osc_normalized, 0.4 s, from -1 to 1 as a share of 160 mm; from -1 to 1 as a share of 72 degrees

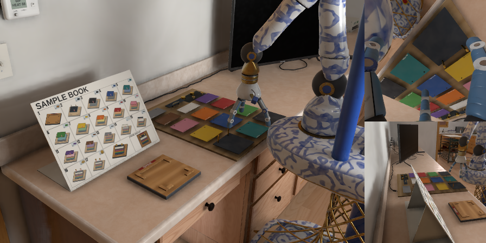R 297 123 879, 0 -2 -100, 97 24 -1, 142, tips 0 -82 147, 71 41 147, -71 41 147. Base. Camera -313 1235 1492, 57 -69 -45, -77 -64 1

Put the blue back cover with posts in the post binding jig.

[-0.054, 0.195, -0.158, 0.000, 0.002, -0.171, -1.00, 0.000, 0.000, 0.000, 0.000, 0.000, 0.000, 0.000, 0.000, 0.000, 0.000, 0.000, 0.000]
